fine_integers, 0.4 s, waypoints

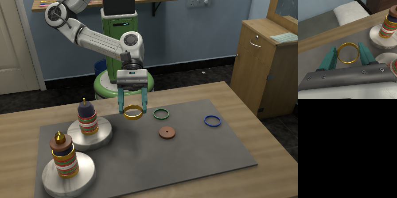R 825 -73 159, 84 -15 -52, -18 -98 0, 59. Base. Camera 1478 -162 669, -79 17 -58, 21 98 -1
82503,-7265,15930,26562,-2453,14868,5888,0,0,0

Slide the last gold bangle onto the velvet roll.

74613,-21348,19503,25977,-3866,14520,5302,5,-1,-1
